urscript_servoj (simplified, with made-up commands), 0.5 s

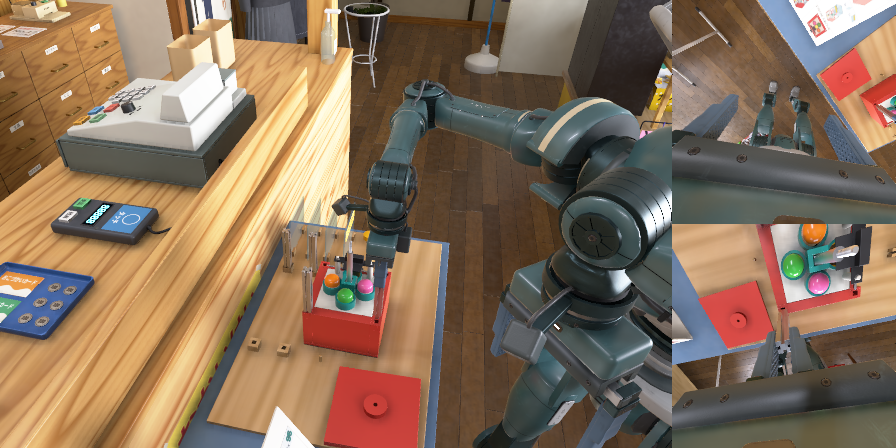R joints 69 76 -73 127 -96 90 -92, 348 -308 230, 1 -1 -100, -61 -79 0, 15. L joints 112 30 -82 99 -68 105 -106, 406 94 448, 0 0 -100, 0 -100 0, 110. Torso joints 491. Base. Camera 717 275 876, -34 -72 -61, -91 42 1
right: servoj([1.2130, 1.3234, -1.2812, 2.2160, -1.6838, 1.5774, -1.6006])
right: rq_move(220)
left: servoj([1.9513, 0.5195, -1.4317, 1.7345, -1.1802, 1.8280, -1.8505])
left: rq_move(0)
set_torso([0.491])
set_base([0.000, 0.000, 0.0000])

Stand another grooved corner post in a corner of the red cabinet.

right: servoj([1.1873, 1.3121, -1.2963, 2.2043, -1.7150, 1.5510, -1.5911])
right: rq_move(255)
set_base([0.000, 0.000, -0.0002])
